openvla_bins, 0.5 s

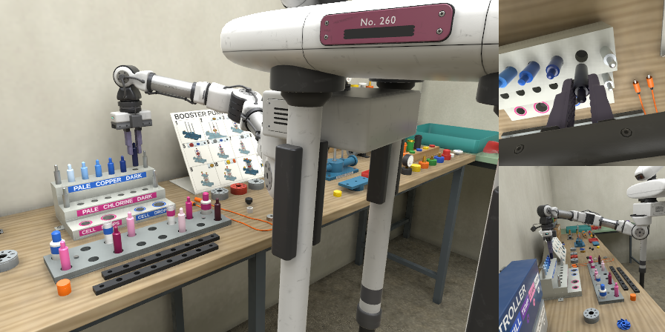R -358 -50 1130, 1 96 27, 77 -18 61, 17. Base. Camera 1292, 0 -96 -28

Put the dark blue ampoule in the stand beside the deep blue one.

124 131 135 128 128 128 30 128 128 128
